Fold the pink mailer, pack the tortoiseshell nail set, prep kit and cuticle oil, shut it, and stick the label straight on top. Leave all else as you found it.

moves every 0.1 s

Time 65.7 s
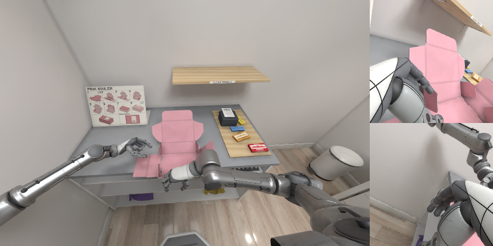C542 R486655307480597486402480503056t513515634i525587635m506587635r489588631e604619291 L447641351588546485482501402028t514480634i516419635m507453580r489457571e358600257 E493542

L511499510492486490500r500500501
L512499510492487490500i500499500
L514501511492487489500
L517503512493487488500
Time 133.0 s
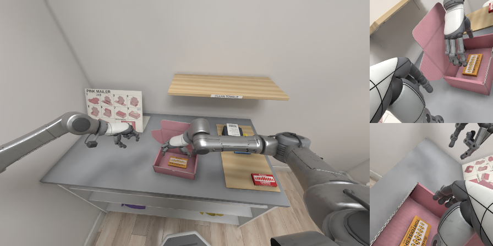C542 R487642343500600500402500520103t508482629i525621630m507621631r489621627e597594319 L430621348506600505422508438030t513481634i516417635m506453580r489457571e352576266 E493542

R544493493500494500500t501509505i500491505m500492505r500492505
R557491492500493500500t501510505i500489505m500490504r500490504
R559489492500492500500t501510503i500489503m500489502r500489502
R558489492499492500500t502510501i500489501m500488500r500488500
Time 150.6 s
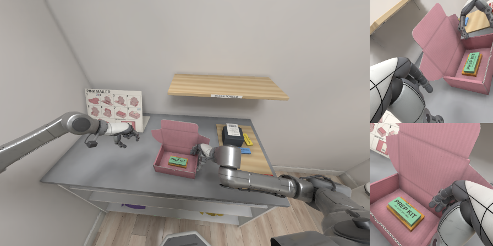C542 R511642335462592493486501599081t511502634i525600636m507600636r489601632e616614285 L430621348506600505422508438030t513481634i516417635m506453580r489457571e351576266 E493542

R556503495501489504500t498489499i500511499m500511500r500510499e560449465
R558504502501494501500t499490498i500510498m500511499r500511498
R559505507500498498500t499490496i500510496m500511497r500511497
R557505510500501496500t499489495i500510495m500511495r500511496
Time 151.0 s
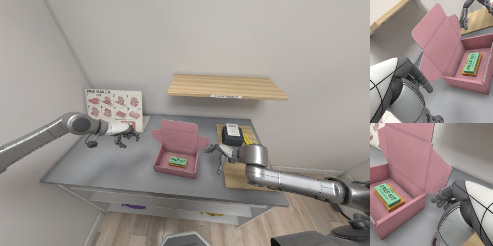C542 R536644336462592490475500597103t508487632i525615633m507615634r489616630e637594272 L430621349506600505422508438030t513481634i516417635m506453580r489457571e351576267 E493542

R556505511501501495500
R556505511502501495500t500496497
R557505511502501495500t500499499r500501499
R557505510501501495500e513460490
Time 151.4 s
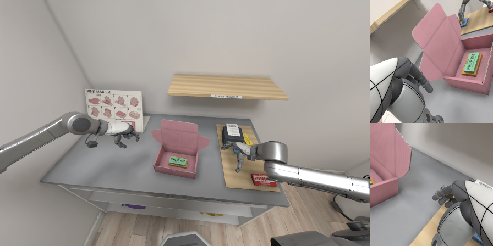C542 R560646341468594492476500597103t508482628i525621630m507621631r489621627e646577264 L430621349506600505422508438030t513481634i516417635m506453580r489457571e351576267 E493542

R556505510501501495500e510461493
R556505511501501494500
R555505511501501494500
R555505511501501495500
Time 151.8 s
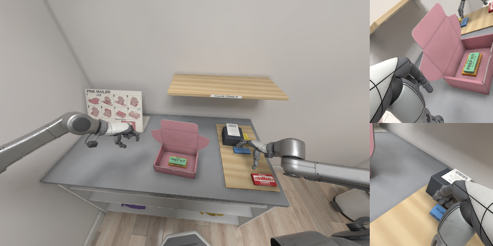C542 R581649345474596494477500597103t508482628i525621630m507621631r489621627e649562261 L430621349506600505422508438030t513481634i516417635m506453580r489457571e351576267 E493542

R554505514502502495500
R547505523502502494500
R537506533501502493500
R524505543501503493500
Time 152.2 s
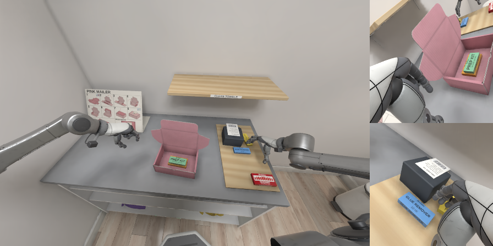C542 R602652357482598496480500598103t508482628i525621630m507621631r489621627e649556264 L430621349506600506422508438030t513481634i516417635m506453580r489457571e351576267 E493542

R511504549501503493500
R502503551502503493500
R499502552502503493500
R499503551502504494500
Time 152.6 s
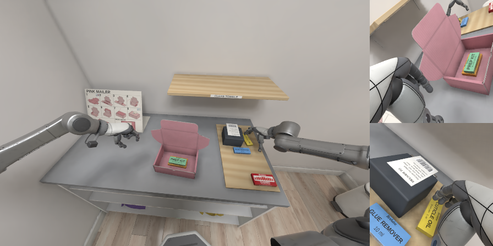C542 R605654378491600498484500599103t508482628i525621630m507621631r489621627e644564277 L430621348506600505422508438030t513481634i516417635m506453580r489457571e351576266 E493542

R498502548502503494500
R497502531501502496500
hold
hold
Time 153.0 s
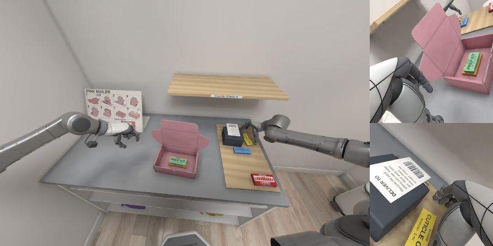C542 R605655389494600498487501599103t508482628i525621630m507621631r489621627e639570286 L430621348506600505422508438030t513481634i516417635m506453580r489457571e351576266 E493542

hold
hold
hold
hold
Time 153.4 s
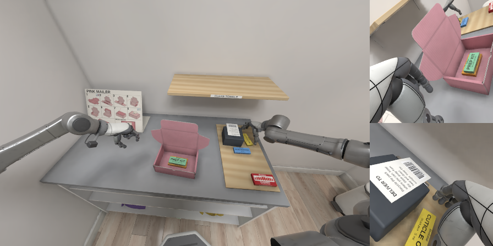C542 R605655389495600499487500599103t508482628i525621630m507621631r489621627e639571286 L430621348506600505422508438030t513481634i516417635m506453580r489457571e351576266 E493542

R498499499
hold
hold
hold
R496507499501500497500
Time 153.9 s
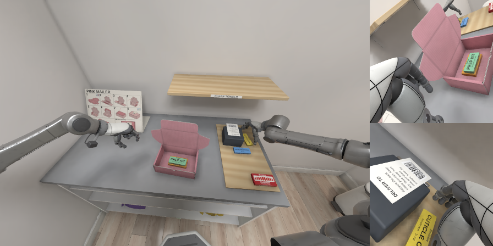C542 R604655389495600499487500599103t508482628i525621630m507621631r489621627e639571287 L430621348506600505422508438030t513481634i516417635m506453580r489457571e351576266 E493542

R493515499501500494500
R494520498e492518507
R498517499e494512505
R499510499
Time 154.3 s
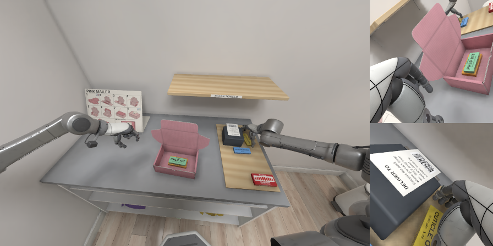C542 R603662389500600500487500599103t508482628i525621630m507621631r489621627e637576288 L430621348506600505422508438030t513481634i516417635m506453580r489457571e351576266 E493542

hold
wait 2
R500499499
hold
R501499499
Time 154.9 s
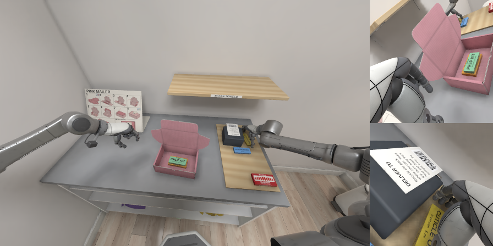C542 R603663389500600500487500599103t508482628i525621630m507621631r489621627e636577288 L430621348506600505422508438030t513481634i516417635m506453580r489457571e351576266 E493542

hold
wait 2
Rt500504502i500496502m500496502r500497502
Rt501505503i500495503m500495503r500495503
Ri500495503m500495503r500495503
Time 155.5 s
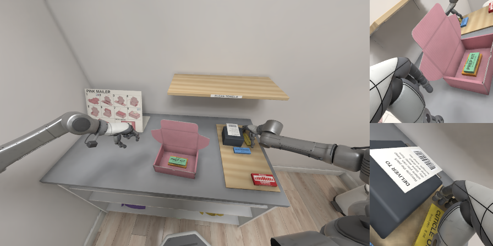C542 R603663389500600500487500599103t508483629i525619631m507620631r489620628e636577288 L430621348506600505422508438030t513481634i516417635m506453580r489457571e351576266 E493542

Rt500504503i500496503m500495503r500495503
Rt500504502i500495502m500495502r500495502
Rt501504502i500494502m500495501r500495501
Rt501506502m500495501r500495500
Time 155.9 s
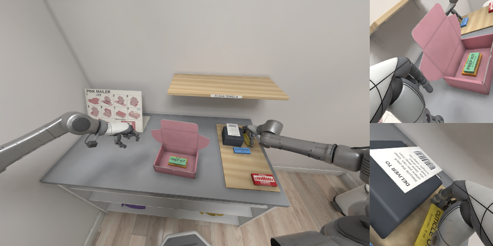C542 R603662389500600500487500599103t509489633i525612635m507613635r489613631e636577288 L430621348506600505422508438030t513481634i516417635m506453580r489457571e351576266 E493542

Rt501505501i500497501r500495500
Ri500495500m500494500r500494500
Rt500498499i500494500m500495500r500494500
Ri500499500m500495500r500494500
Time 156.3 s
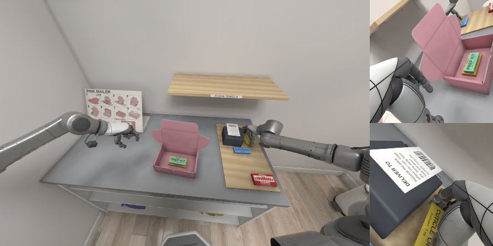C542 R603662389500600500487500599099t509492633i525607635m507608635r489606631e636577288 L430621348506600505422508438030t513481634i516417635m506453580r489457571e351576266 E493542

Ri500502500m500494500r500499500
hold
Rm500495500
Rt501507502i500497501m500499501r500499500
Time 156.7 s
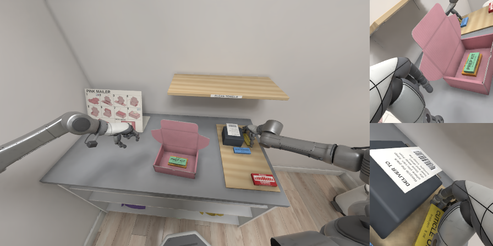C542 R603662389500600500487500599101t509489632i525609635m507604635r489605631e636577287 L430621348506600505422508438030t513481634i516417635m506453580r489457571e351576266 E493542

Rt501513503i500494501m500498500r500498501
Rt501518503i500491501m500496500r500497501
Rt500518503i500492501m500494500r500496501
Rt500516502m500493500r500497500
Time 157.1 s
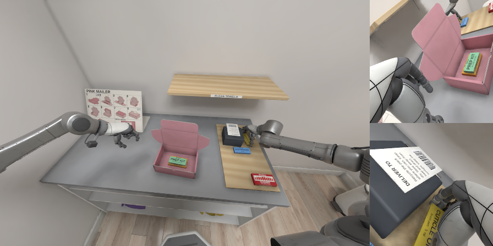C542 R603662389500600500487500599095t509494634i525605636m507605635r489604631e636577288 L430621348506600505422508438030t513481634i516417635m506453580r489457571e351576266 E493542

Rt500515502
Rt499515502
Rt499515502r500496500
Rt499515502
R500493497t499515502
R502483495t499515502
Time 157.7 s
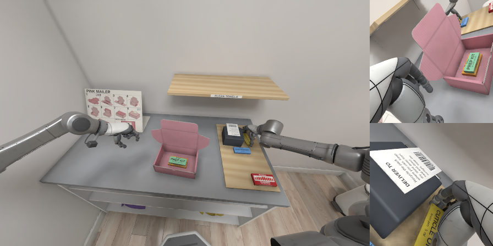C542 R603661388500600500487500599094t509494634i525605636m507604635r489604631e637577287 L430621348506600505422508438030t513481634i516417635m506453580r489457571e351576266 E493542

R504476485499496502500t499515502
R505476469498489506500t499515502
R506480456497484508500t499515502
R507483451497483509500t498515502
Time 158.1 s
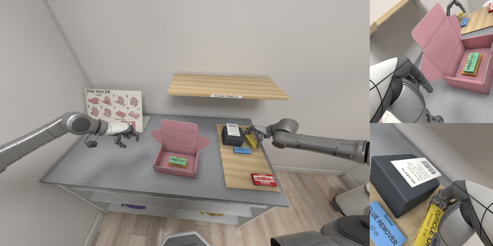C542 R605653376493600497471501596094t509494634i525605636m507604635r489604631e643563281 L430621348506600505422508438030t513481634i516417635m506453580r489457571e351576266 E493542

R504484452496483509500t498515502
R501485453496483508500t498515502
R491486458497482507500t498515502
R480487463498480505500t498514502
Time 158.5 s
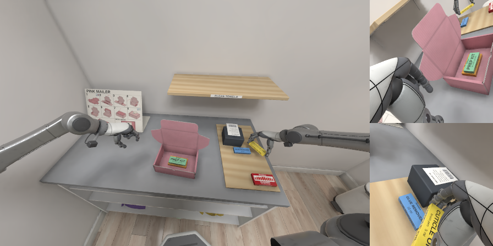C542 R604647358484598491449500586094t509494634i525605636m507604635r489604631e646546274 L430621348506600505422508438030t513481634i516417635m506453580r489457571e351576267 E493542

R468488470499480503500t498514502
R459490475500480501500t498515502r500496501
R453491480501480500500t498515502
R449492483501480500500t498515502
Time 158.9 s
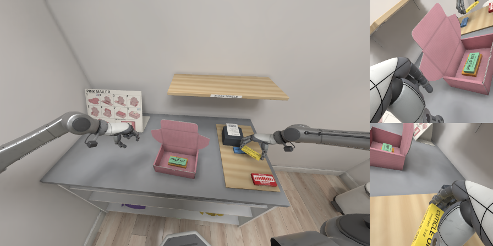C542 R587643348487598488427499568094t509493634i525605636m507604635r489604631e646545274 L430621349506600505422508438030t513481634i516417635m506453580r489457571e351576267 E493542

R448493485502480499500t498515502r500497500e495508516
R449493484502481499500t498515502
R449492484502481499500t497515502
R449493483502481499500t497515502
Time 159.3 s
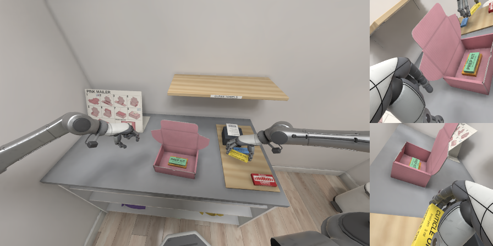C542 R566641342492599487411499545094t509493634i525605636m507604635r489604631e644549280 L430622348506600505422508438030t513481634i516417635m506453580r489457571e351576266 E493542

R449492484503480499500t497515502
R449492484502481499500t497515502
R448493485502482499500t497514502
R446494486502483499500t497514502r500496501e480520534
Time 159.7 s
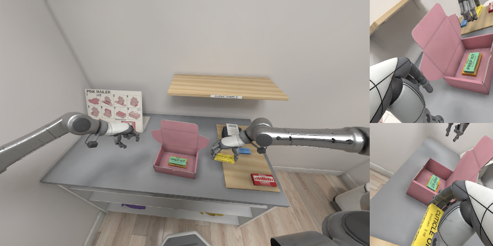C542 R548639337497599489403500523094t509493634i525605636m507604635r489604631e639556290 L430621348506600505422508438030t513481634i516417635m506453580r489457571e351576266 E493542

R446496491503486499500t497514502
R446498496503491500500t497515502
R448501502503496500500t497515502r500498500
R450503506503500500500t497515502
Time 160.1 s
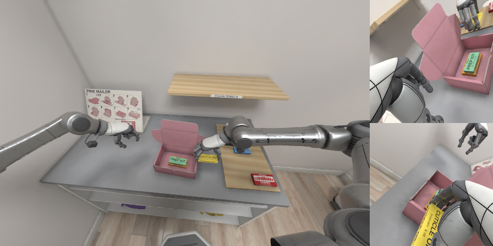C542 R524638336500600493400501509095t509493633i525604636m507604635r489604631e629566304 L430621348506600505422508438030t513481634i516417635m506453580r489457571e351576266 E493542

R451505509503503500500t497515502
R452506510503504501500t496515502r500497500
R452506511503504501500t496515502
R452505511503505500500t496515502
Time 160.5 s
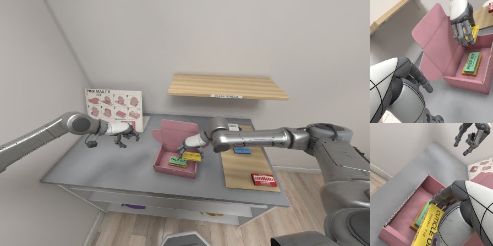C542 R503641341500600496401501514095t509493633i525604636m507604635r489604631e614578315 L430621348506600505422508438030t513481634i516417635m506453580r489457571e351576266 E493542

R452505511503505500500t496515502
R452506511503505500500t496515502
R462505508503503501500t496515502
R481502504502502501500t496514502
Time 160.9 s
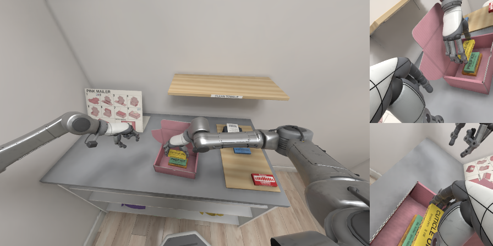C542 R486643345500600499402501519095t509493633i525604636m507604635r489604631e598588322 L430621348506600505422508438030t513481634i516417635m506453580r489457571e352576266 E493542

Rt496514501
Rt496514501
Rt496514501
Rt496514502m500494501
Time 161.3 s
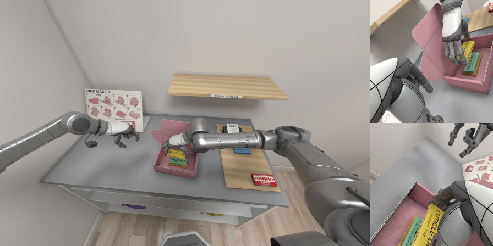C542 R486643346500600500402500520094t509493633i525604636m507604635r489604631e596589322 L430621348506600505422508438030t513481634i516417635m506453580r489457571e351576266 E493542

Rt496514502
R501500500t495514502
Rt495515502
R502499499t495515502
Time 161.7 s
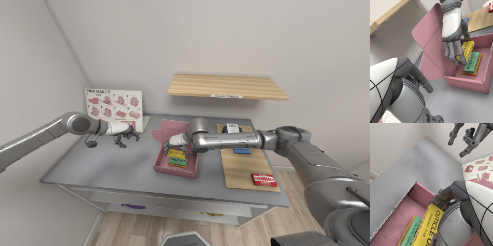C542 R486643346500600500402500520095t509493633i525604636m507604636r489604631e596589322 L430621348506600505422508438030t513481634i516417635m506453580r489457571e351576266 E493542

Rt495515502
Rt495514502
R501501499t495514502
R502511498t495515502
